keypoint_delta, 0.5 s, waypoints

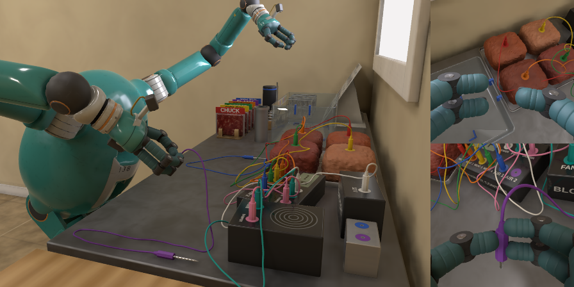R -74 212 670, 74 61 29, 15 28 -95, 3, tips 0 -11 129, 12 9 131, -12 10 130. L 245 -2 1266, 50 66 -56, -75 0 -66, 22, tips 0 20 130, 12 -20 131, -12 -19 130. Base. Camera 346, 0 26 97, 100 1 0

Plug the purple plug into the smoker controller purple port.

R578554546563396431556384438t500519486i500484490m500483490 L500500500504500503497500497t500500500i500500499m500500500 B500500500
